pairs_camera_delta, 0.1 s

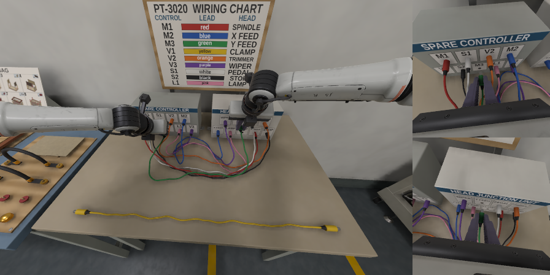R 143 -44 569, 4 28 96, 100 5 -6, 14. L -189 -20 620, 9 11 99, 100 -1 -9, 14. Base. Head 3 44. Camera 487, 0 -72 -69

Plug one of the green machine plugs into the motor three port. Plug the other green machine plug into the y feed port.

R: position x=-2 y=+1 z=+9 rotation rx=+0.0 ry=-0.4 rz=-0.6 grip=-14 | L: position x=-1 y=+9 z=+8 rotation rx=+0.1 ry=+0.3 rz=+0.1 grip=-14
